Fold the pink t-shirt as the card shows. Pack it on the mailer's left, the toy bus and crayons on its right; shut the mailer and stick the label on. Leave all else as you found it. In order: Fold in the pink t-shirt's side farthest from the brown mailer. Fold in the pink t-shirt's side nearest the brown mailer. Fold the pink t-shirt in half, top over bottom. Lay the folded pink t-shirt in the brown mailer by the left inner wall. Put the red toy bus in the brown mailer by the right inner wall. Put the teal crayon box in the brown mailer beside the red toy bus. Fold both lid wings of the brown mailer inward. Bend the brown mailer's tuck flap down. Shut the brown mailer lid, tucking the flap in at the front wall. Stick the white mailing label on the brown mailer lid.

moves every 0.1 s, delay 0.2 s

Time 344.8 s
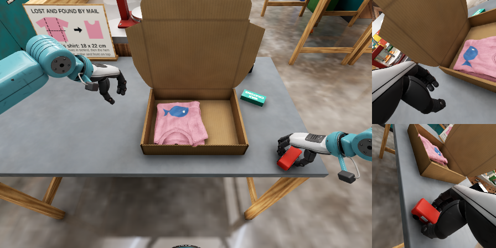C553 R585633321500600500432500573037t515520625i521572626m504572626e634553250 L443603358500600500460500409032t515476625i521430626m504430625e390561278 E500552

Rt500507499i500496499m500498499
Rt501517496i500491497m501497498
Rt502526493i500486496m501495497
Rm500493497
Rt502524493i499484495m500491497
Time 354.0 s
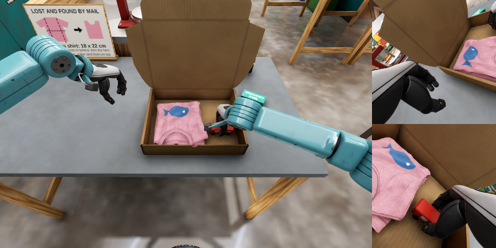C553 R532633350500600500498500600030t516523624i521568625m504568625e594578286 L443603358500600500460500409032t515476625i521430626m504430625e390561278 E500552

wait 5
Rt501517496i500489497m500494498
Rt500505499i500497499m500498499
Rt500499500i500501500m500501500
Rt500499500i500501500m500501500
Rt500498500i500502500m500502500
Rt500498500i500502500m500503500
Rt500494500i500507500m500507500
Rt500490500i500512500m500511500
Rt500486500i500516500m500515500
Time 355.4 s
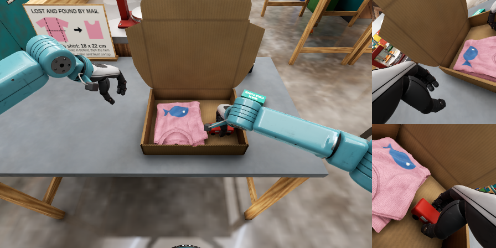C553 R532633350500600500498500600036t516520624i521571625m504571625e594578286 L443603358500600500460500409032t515476625i521430626m504430625e390561278 E500552

Rt499488500i500513500m500514500
Rm500509500
hold
hold
hold
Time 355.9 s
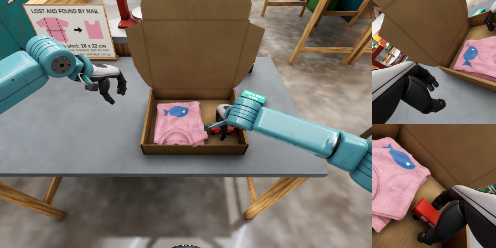C553 R532633350500600500498500600070t515505624i521589625m504589625e594578286 L443603358500600500460500409032t515476625i521430626m504430625e390561278 E500552

hold
hold
R500499500
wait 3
R500498500
R500493500
R500486500
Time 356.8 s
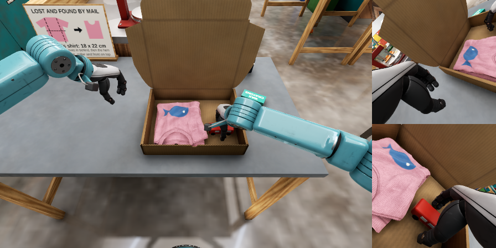C553 R532633350500600500498500600072t515503624i521590625m504590625e594578286 L443603358500600500460500409032t515476625i521430626m504430625e390561278 E500552

R500478500
R501471500
R504466500499501501500
R508466500499503501500
R512472500500505502500
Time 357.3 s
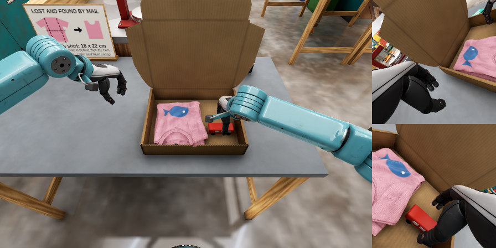C553 R532622350500600500498500600072t515503624i521590625m504590625e596575287 L443603358500600500460500409032t515476625i521430626m504430625e390561278 E500552

R517479499500506502500e514489498
R525486498499508503500e518490493
R532490498499510503500e521492488
R536494497499511504500
R537496497499511504500
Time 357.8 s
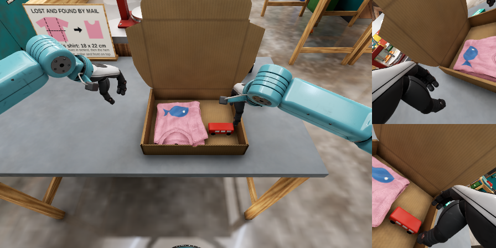C553 R541610350495600500509501600072t515503624i521590625m504590625e602569286 L443603358500600500460500409032t515476625i521430626m504430625e390561278 E500552

R534498497500511504500
R530499498501511503500
R525501498501512503500
R522502499502512503500
R519504499503511502500
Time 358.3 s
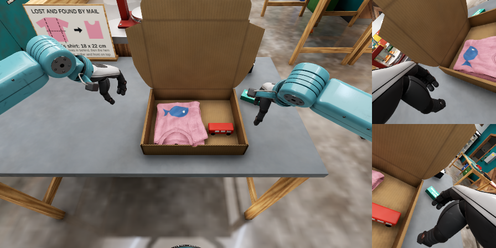C553 R559608349489599501529502596072t515503624i521590625m504590625e613567278 L443603358500600500460500409032t515476625i521430626m504430625e390561278 E500552

R517505499502511502500
R512505499502509502500
R508504500501506501500
R503502500501503501500
hold
